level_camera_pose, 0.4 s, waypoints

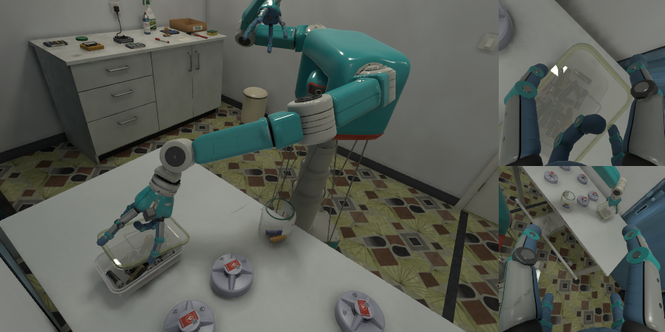R 75 202 1011, -13 65 -75, -92 21 33, 126, tips 0 -73 123, 72 0 123, 0 72 123, -72 0 123. L -197 513 375, -40 82 -41, -56 -58 -59, 49, tips 0 80 120, 64 0 125, 0 17 79, -66 0 125. Camera 615, 6 61 79, 99 -10 0
R519551503487565425408521533126t500500500i500500500m500500500r500500500 L451628344460582459444442441049t500500500i500500500m500500500r500500500

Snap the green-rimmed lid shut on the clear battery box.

L450631341458581459445441440049i492500502r509500502
